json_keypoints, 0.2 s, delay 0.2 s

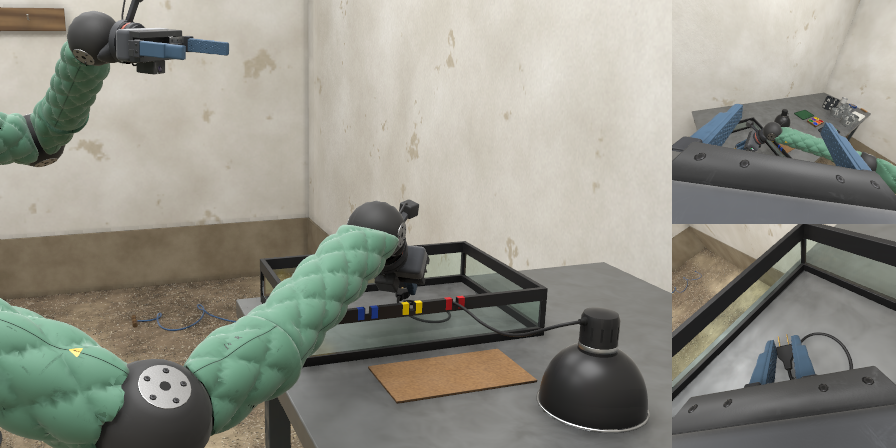R 980 122 862, 43 61 -67, 82 -57 0, 22. L 654 174 1257, 79 -61 -7, -62 -79 -2, 110. Camera 574 -1048 1298, 23 94 -26, 97 -24 1
{"right": {"points": [928.8, 49.1, 941.9, 963.1, 134.1, 861.7, 997.4, 110.2, 861.8]}, "left": {"points": [559.3, 247.9, 1266.0, 613.7, 123.1, 1256.2, 693.7, 225.6, 1258.7]}}

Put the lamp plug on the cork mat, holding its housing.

{"right": {"points": [927.7, 45.0, 1034.2, 972.0, 124.8, 955.6, 988.2, 113.2, 955.5]}, "left": {"points": [558.6, 247.9, 1266.4, 613.0, 123.2, 1256.5, 693.0, 225.6, 1259.2]}}
